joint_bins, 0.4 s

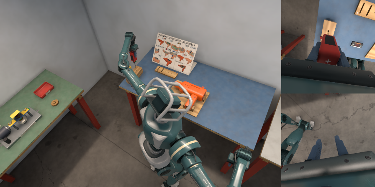R joints 72 95 -68 129 -86 92 2, 302 -389 157, 0 0 -100, 52 -85 0, 38. L joints 39 112 -44 52 -75 99 -21, 164 766 269, 0 -1 -100, 51 -86 0, 42. Torso joints 427. Base. Camera -237 -529 1471, 18 58 -80, 89 -44 -12

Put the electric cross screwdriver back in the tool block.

128 128 128 128 128 128 128 88 139 129 109 138 132 118 132 74 128 128 128 128
